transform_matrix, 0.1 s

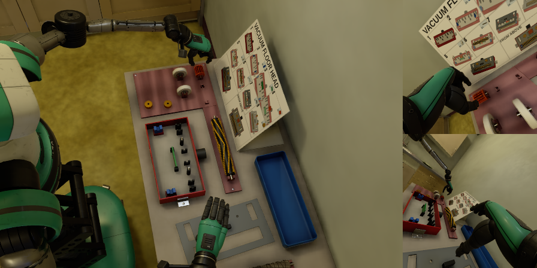R 481 -224 950, 32 56 -77, 36 68 64, 96, tips 15 -12 123, 21 106 124, 4 106 125, -13 107 122, -28 104 102. L 637 397 854, 1 -2 -100, -100 6 -1, 27, tips 15 -18 125, 15 -75 126, 6 -43 74, -10 -41 66, -22 -39 60. Base. Camera 295 -560 2171, 17 44 -88, 96 -27 5
right matrix: -0.877 0.363 0.316 0.481 0.481 0.675 0.559 -0.224 -0.011 0.642 -0.766 0.950; gripper: 0.096; thumb: 0.015 -0.012 0.123; index: 0.021 0.106 0.124; middle: 0.004 0.106 0.125; ring: -0.013 0.107 0.122; little: -0.028 0.104 0.102
left matrix: -0.064 -0.998 0.009 0.637 -0.998 0.064 -0.017 0.397 0.017 -0.010 -1.000 0.854; gripper: 0.027; thumb: 0.015 -0.018 0.125; index: 0.015 -0.075 0.126; middle: 0.006 -0.043 0.074; ring: -0.010 -0.041 0.066; little: -0.022 -0.039 0.060
base: 0.000 0.000 0.000

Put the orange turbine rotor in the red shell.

left matrix: -0.063 -0.998 0.009 0.636 -0.998 0.063 -0.016 0.397 0.015 -0.010 -1.000 0.848; thumb: 0.015 -0.017 0.125; middle: 0.006 -0.043 0.075; little: -0.021 -0.039 0.060
